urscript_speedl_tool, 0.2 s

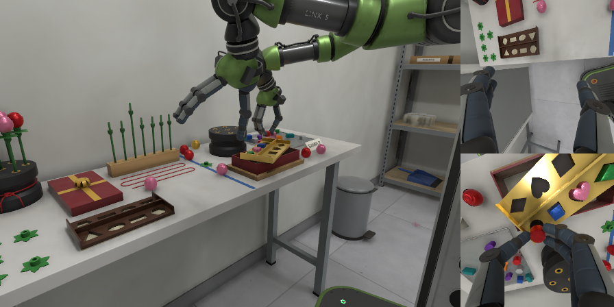R 126 232 965, -3 100 -2, -87 -4 -50, 18, tips 0 -19 145, 12 17 146, -12 16 147. L -35 124 569, -44 90 1, 78 38 49, 126, tips 0 75 145, 12 -74 147, -12 -74 147. Base. Camera 334, 0 31 95, 100 1 0

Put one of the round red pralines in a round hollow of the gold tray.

speedl(in_tool([0.001, -0.003, 0.034, 0.00, -0.03, 0.46]), a=5) # right
rq_move(248) # right
set_thumb([0.000, 0.000, 0.000]) # right
set_index([0.000, 0.000, 0.000]) # right
set_middle([0.000, 0.000, 0.000]) # right
speedl(in_tool([0.000, 0.000, 0.000, 0.00, 0.00, 0.00]), a=5) # left
rq_move(0) # left
set_thumb([0.000, 0.000, 0.000]) # left
set_index([0.000, 0.000, 0.000]) # left
set_middle([0.000, 0.000, 0.000]) # left
set_base([0.000, 0.000, 0.00])
